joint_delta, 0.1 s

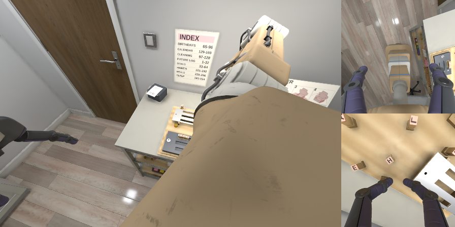R joints 21 98 -92 83 -19 14 38, 77 -665 73, 0 1 -100, 69 73 1, 20, tips 0 -19 147, 0 18 147. L joints 131 -12 -108 80 -70 44 -87, 347 -2 409, 0 0 -100, 0 -100 0, 126, tips 0 75 146, 0 -74 147. Torso joints 652. Base. Head -60 50. Camera 52 -71 697, 32 -56 -77, -87 -50 0

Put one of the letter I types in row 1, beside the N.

R492465479383522573578501i500500500 L500501500501500500500500 B500500500 E501500
